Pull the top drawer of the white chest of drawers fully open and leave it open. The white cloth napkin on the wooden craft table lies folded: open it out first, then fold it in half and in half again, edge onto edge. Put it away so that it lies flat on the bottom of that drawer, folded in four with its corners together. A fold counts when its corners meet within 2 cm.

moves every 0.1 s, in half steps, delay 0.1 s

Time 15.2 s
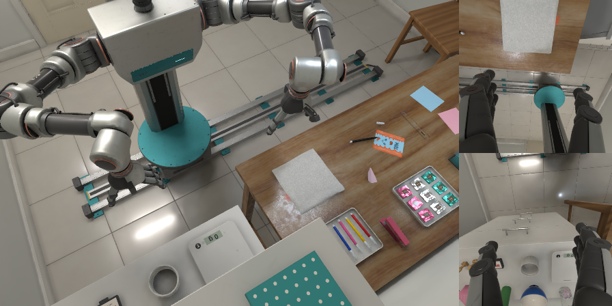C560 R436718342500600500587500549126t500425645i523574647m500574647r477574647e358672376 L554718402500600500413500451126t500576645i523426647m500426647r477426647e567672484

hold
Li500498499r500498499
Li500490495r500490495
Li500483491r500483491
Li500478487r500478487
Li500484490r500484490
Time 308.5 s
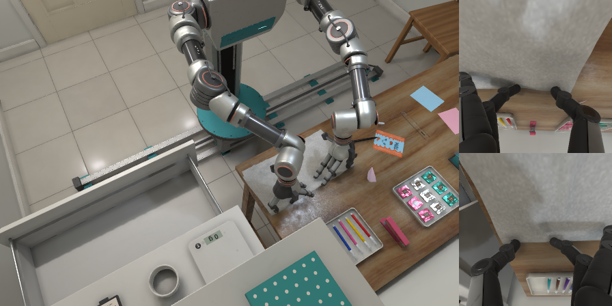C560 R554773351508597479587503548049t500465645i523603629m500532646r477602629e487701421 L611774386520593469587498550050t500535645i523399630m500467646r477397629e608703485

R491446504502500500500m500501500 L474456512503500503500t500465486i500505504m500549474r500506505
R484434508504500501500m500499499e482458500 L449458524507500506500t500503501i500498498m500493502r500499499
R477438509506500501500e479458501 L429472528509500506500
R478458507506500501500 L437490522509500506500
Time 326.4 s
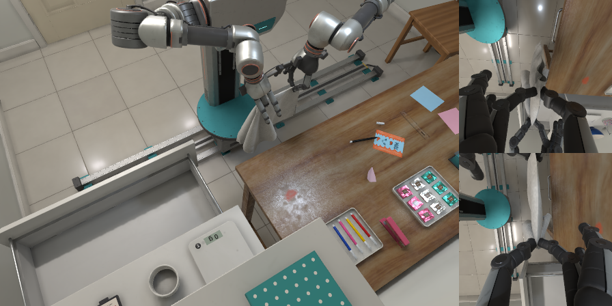C560 R532720426523596513549500413000t500493645i523577645m500510646r477577645e435654436 L562720442477596487549500413000t500511643i523422645m500497641r477423645e634670509

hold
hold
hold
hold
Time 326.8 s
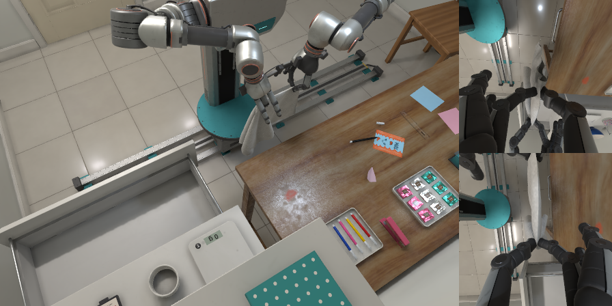C560 R532720426523596513549500413000t500493645i523577645m500510646r477577645e435654436 L562720442477596487549500413000t500511643i523422645m500497641r477423645e634670509

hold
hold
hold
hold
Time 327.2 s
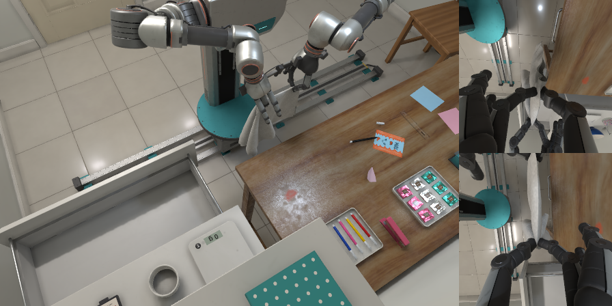C560 R532720426523596513549500413000t500493645i523577645m500510646r477577645e435654436 L562720442476596487549500413000t500511643i523422645m500497641r477423645e634670509

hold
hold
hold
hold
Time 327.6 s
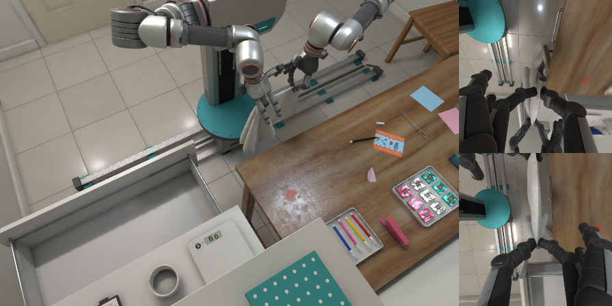C560 R532720426523596513549500413000t500493645i523577645m500510646r477577645e435654436 L562720442476596487549500413000t500511643i523422645m500497641r477423645e634670509

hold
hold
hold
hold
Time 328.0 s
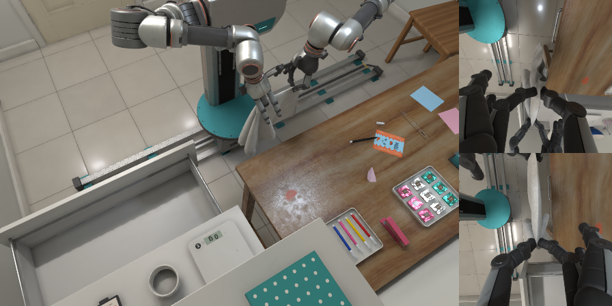C560 R532720426523596513549500413000t500493645i523577645m500510646r477577645e435654436 L562720442476596487549500413000t500511643i523422645m500497641r477423645e634670509

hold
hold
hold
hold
